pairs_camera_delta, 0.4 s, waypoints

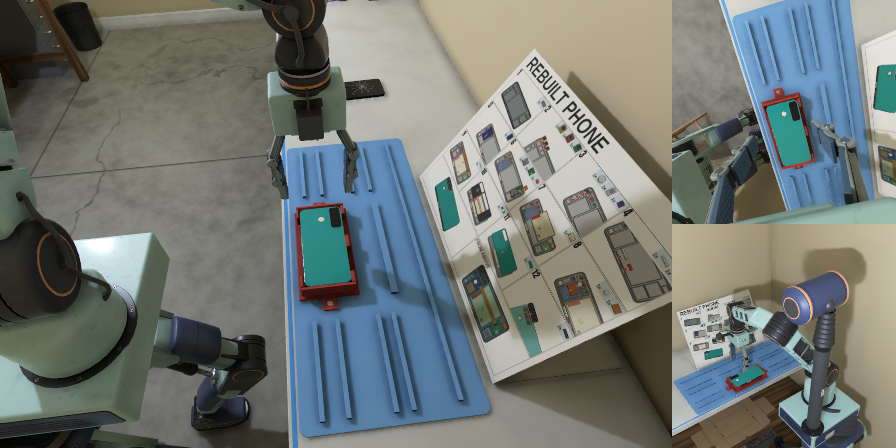R -32 -65 629, 3 62 78, 99 -11 5, 91. Camera 578, -3 -63 -78

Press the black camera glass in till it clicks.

position x=-34 y=-6 z=-40 rotation rx=-0.2 ry=+0.1 rz=+0.4 grip=-1
